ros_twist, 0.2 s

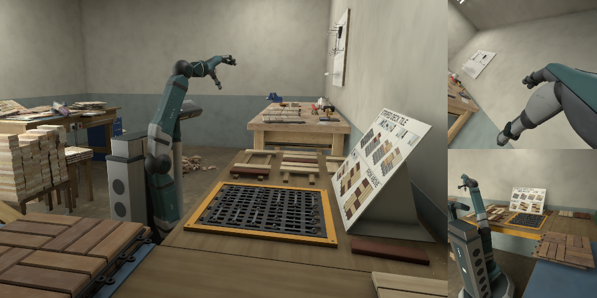R 135 279 373, 21 81 -54, 24 49 84, 96, tips 15 -12 123, 21 106 124, 4 106 125. Base. Camera 803 -958 366, -47 86 -22, 88 48 0

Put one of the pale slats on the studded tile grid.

twist: {linear: {x: 0.000, y: 0.000, z: 0.000}, angular: {x: 0.00, y: 0.00, z: 0.00}}
gripper: {position: 0.096}
thumb: {thumb_x: 0.000, thumb_y: 0.000, thumb_z: 0.000}
index: {index_x: 0.000, index_y: 0.000, index_z: 0.000}
middle: {middle_x: 0.000, middle_y: -0.010, middle_z: 0.000}
cmd_vel: {linear: {x: 0.000, y: 0.000}, angular: {z: 0.00}}
